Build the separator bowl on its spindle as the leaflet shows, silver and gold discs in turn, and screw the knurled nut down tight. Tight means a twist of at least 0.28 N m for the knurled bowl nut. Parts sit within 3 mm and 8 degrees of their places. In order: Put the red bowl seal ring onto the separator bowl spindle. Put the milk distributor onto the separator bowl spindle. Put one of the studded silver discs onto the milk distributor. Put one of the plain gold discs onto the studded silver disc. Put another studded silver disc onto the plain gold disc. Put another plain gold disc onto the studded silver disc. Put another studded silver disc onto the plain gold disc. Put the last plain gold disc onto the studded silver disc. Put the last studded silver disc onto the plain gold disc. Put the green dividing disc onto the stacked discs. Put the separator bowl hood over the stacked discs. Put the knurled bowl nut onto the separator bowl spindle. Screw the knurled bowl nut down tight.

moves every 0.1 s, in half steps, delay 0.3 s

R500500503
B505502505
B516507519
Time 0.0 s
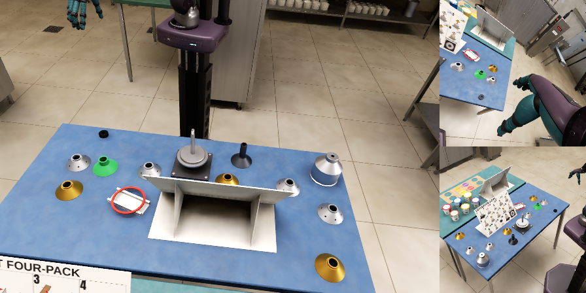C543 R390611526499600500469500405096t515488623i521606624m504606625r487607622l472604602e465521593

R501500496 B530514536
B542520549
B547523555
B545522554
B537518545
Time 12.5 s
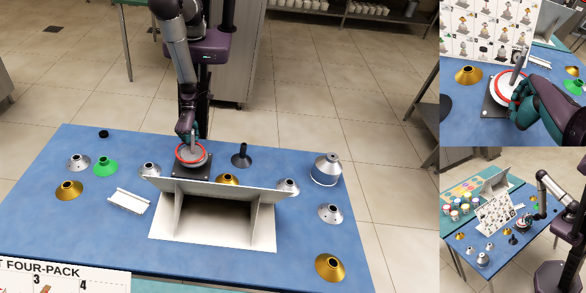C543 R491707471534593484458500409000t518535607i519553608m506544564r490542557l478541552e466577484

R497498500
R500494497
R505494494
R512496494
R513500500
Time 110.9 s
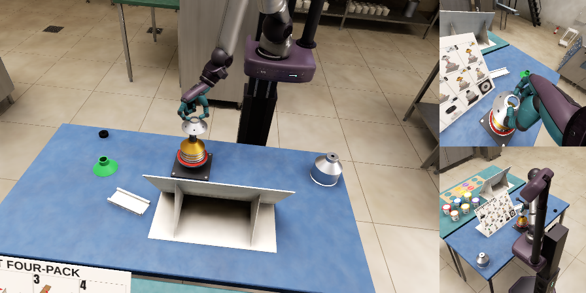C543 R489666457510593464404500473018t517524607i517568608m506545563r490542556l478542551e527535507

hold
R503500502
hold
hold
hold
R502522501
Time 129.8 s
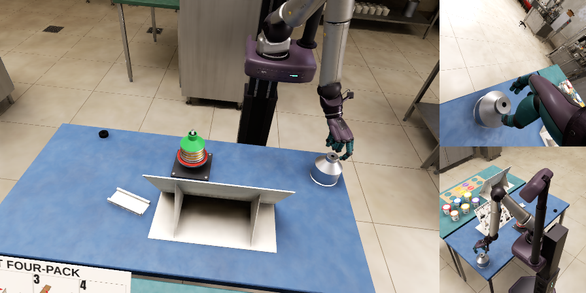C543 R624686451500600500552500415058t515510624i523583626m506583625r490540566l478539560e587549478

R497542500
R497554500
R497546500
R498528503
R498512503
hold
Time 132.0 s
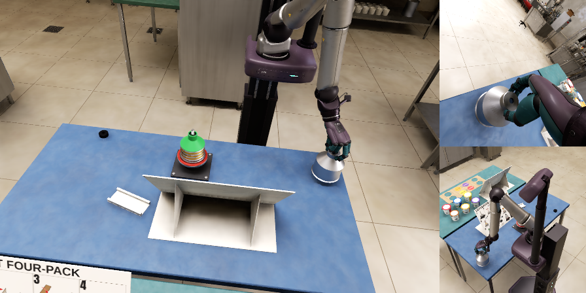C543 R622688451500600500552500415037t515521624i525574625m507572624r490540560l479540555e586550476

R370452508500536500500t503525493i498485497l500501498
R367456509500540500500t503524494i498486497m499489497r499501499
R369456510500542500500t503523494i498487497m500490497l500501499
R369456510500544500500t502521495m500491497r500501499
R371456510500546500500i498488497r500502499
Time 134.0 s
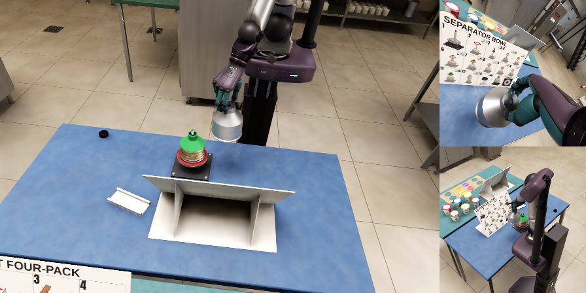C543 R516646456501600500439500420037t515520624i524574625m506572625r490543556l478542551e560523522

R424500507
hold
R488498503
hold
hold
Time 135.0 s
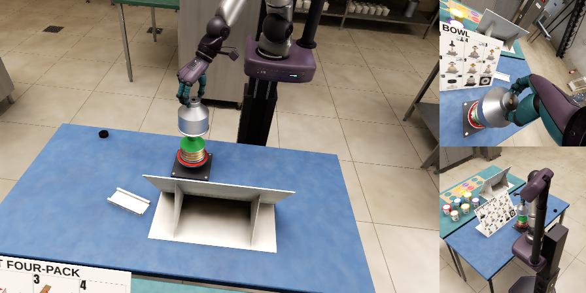C543 R489644457500600500429500430037t515520624i524574625m506572625r490543556l478542551e547525519

hold
hold
hold
R499522504502500501500
R496548505
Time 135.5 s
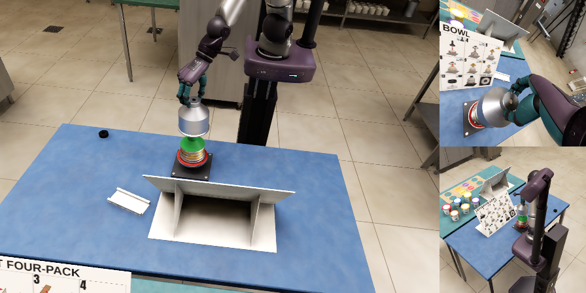C543 R489644457500600500429500430037t515520624i524574625m506572625r490543556l478542551e547525519

R498582506503500500500
R496598505
R499604504
R499598504
R500580503
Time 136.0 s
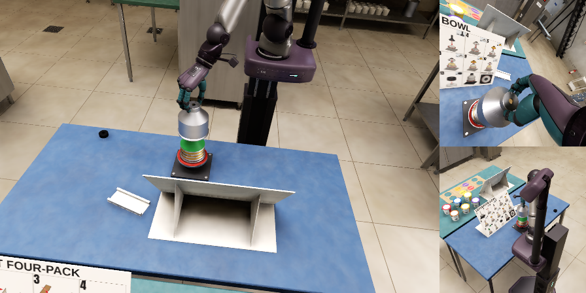C543 R488651458499600501429500430037t515520624i524574625m506572625r490543556l478542551e541527515

R502560504
R503534502
hold
hold
hold
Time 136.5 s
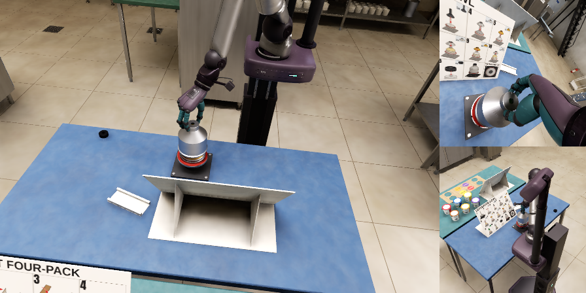C543 R488672458500600501429501430037t515520624i524574625m506572625r490543556l478542551e524538505

R500504503
R500510503502500501500
R500514503
R500512500
Re486510502
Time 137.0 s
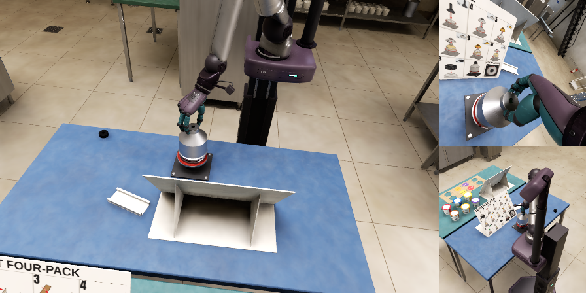C543 R488675458500600501429501430037t515520624i524574625m506572625r490543556l478542551e522540503

R500502503
hold
hold
hold
R502506501
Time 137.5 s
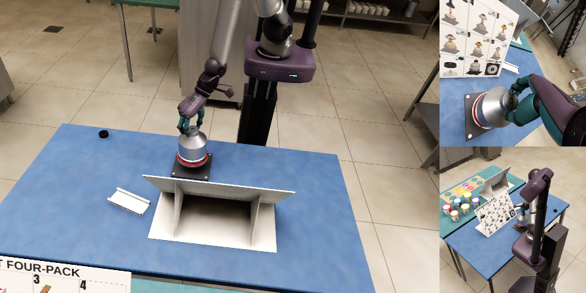C543 R488677458499600501428501430037t515520624i524574625m506572625r490543556l478542551e520541503

R502514501
R502518501
R500514503
R500508503
hold
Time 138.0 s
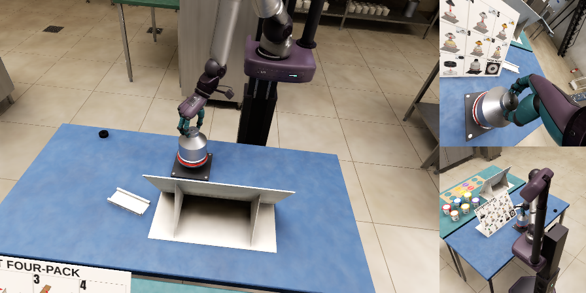C543 R488679458499600502428501430037t515520624i524574625m506572625r490543556l478542551e518543502

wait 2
R500502503t501512498i499493499m500495499
Rt500501500i500500501m500500501
Rt500498500i500502500m500502500
Rt500496500i500504500m500504500
Rt500492499i500508499m500509499r500499502l500499501
Rt500493500m500508500r500497503l501497503
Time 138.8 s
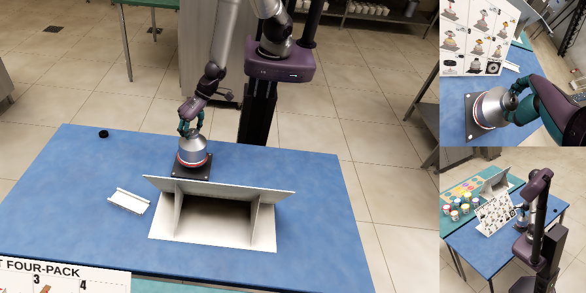C543 R488680458499600501428500430040t515519625i524575626m506572626r490543556l478542551e517544501

Rt500497500i500503500r500498506l501498505
Rm500501500r500499504l500499503
R502482501l500500502
R502454501r500500502l500500502
R492436507
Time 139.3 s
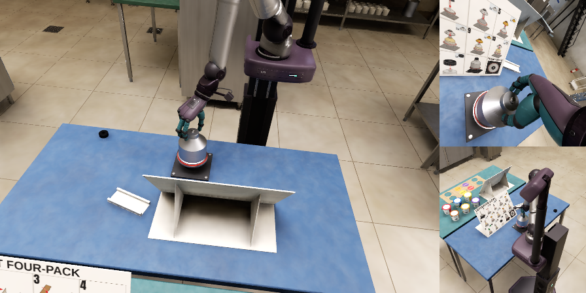C543 R488680458499600501428501430055t515511624i524582625m507582625r490540561l479539555e517544501

R477434513r500500502l501500502
R449452524r500500502
R419472533r500500502l500500502
R394484542498506499500r500500502
R379486549498514499500l500500501
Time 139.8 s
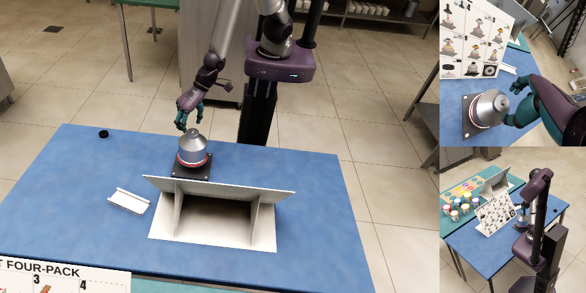C543 R485670460499600501429500430055t515512624i524582626m507581625r490540564l479539558e523537508

R374484549498520499500
R373480551499526502500
R374480552499530502500
R374478552499534502500
R374480549500536500500
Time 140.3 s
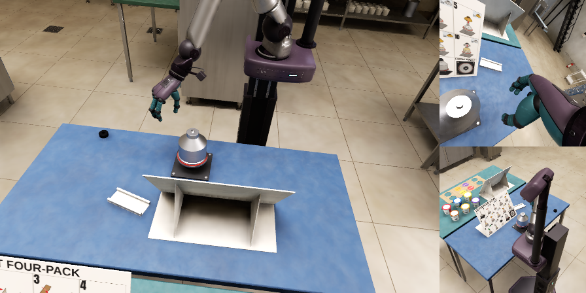C543 R462667468500600501423501436055t515512624i524582626m507581625r490540566l479539559e515539518

R374480549500536500500
R374478549499536502500
R374478549499536502500
R374478549500536503500
R375478548500532503500
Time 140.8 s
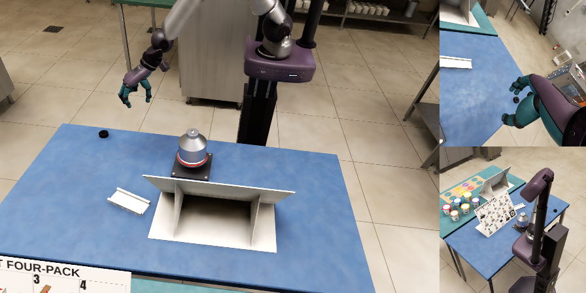C543 R431662480501600500408501460055t515512624i524582626m507581625r490540566l479539559e509544516

R377478549500528503500
R377478549499526502500
R388480547500520500500
R405484538
R435488528
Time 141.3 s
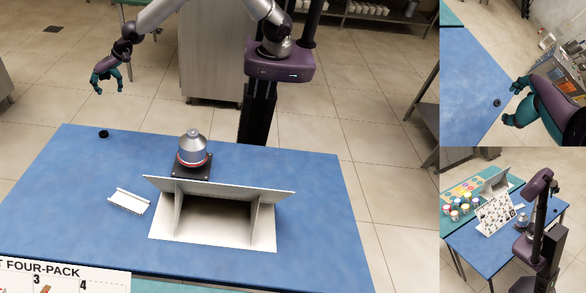C543 R406659489500600500402500481055t515512624i524582626m507581625r490540566l479539559e503552511

R465492516
hold
hold
hold
hold
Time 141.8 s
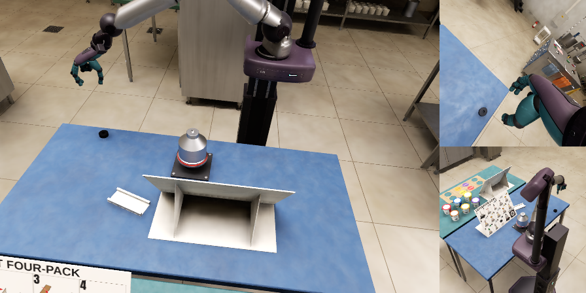C543 R389656496501600500401501488055t515512624i524582626m507581625r490540566l479539559e494563512

R503500502
R503508502e501510498
R504518501e501522498
R503532500e501536498
R503542500e501544498
R502552501e498552499
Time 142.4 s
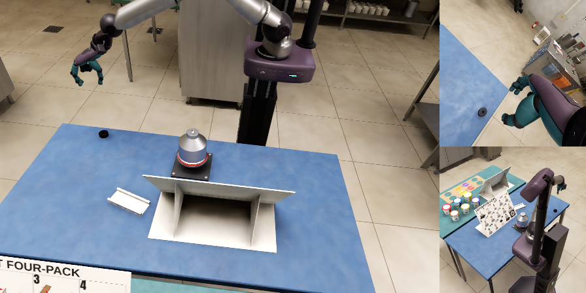C543 R389658496500600500401500488055t515512624i524582626m507581625r490540566l479539559e494565512

R502560501e496556499
R502554501e497552500
R502548501e500548500
R503542502e500546500
R503546502e500548500
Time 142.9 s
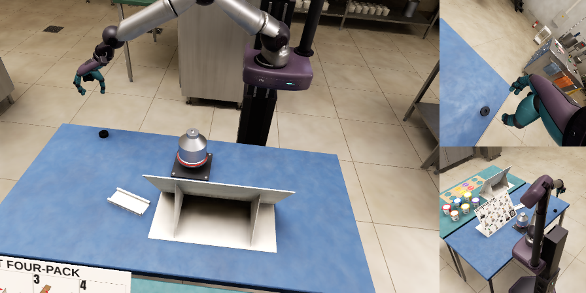C543 R389668496501600500401501488055t515512624i524582626m507581625r490540566l479539559e494573512

R502544501e500548500
R502544501e500548500
R502544501e500548500
R503544502e502548501
R503546502e502550501
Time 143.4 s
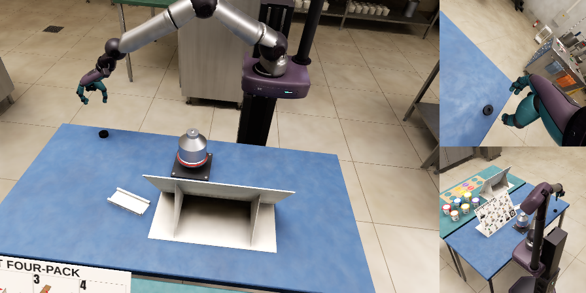C543 R389679496500600500401500488055t515512624i524582626m507581625r490540566l479539559e493583512

R502550501e500552500
R502548501e500550500
R502546501e500548500
R502544501e500548500
R502546501e500548500
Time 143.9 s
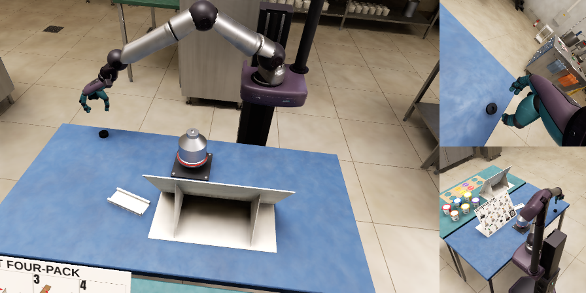C543 R389689496501600500401500488055t515512624i524582626m507581625r490540566l479539559e493594512

R503546500e500548500
R503546500e500548500
R503544502e502548501
R503546502e502550501
R503546502e502550501
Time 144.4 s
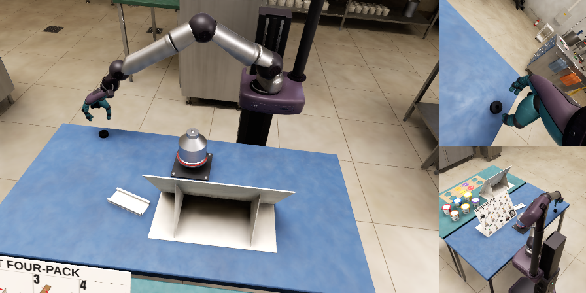C543 R389700496501600500401501488055t515512624i524582626m507581625r490540566l479539559e493605512

R502540501e502548501
R502530501e503538500
R502516501e503524500
Re500512500
hold
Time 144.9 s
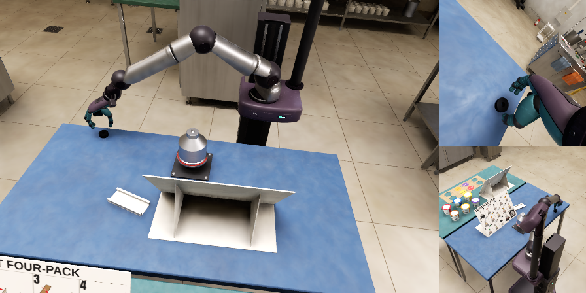C543 R389710496500600500401500488055t515512624i524582626m507581625r490540566l479539559e494615512

hold
R502504501
R502522501
R502540501
R502548501
R500542500
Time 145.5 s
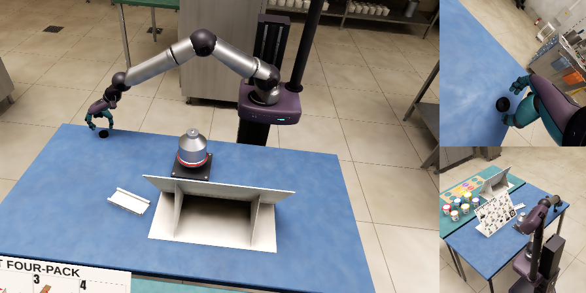C543 R389711496500600500401500488055t515512624i524582626m507581625r490540566l479539559e494618512

R502526501
R502512501
hold
hold
hold
